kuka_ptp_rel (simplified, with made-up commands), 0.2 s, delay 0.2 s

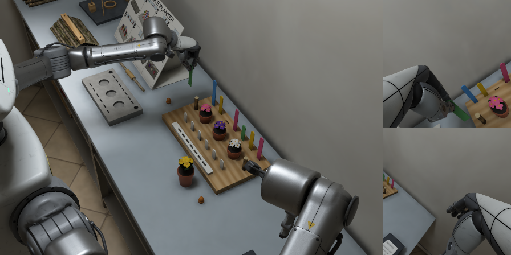R joints -1 100 23 105 -86 73 -160, 496 -459 514, 0 0 -100, 100 0 0, 104, tips 9 -10 133, 25 112 135, 7 113 135, -11 113 131. L joints 46 44 -37 82 40 -59 30, 807 314 231, 11 -1 -99, -99 13 -11, 0, tips 18 -45 133, 18 -57 135, 7 -49 68, -11 -47 60. Torso joints 892. Base. Camera -15 -723 1327, 43 53 -73, 79 -61 2

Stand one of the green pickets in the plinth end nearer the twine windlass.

R: PTP_REL {A1 0.00, A2 0.01, A3 -0.05, A4 -0.04, A5 0.01, A6 -0.04, A7 -0.04}
L: PTP_REL {A1 -3.42, A2 4.44, A3 2.39, A4 2.00, A5 3.70, A6 1.51, A7 -2.94}
L: GRIP(0.4)
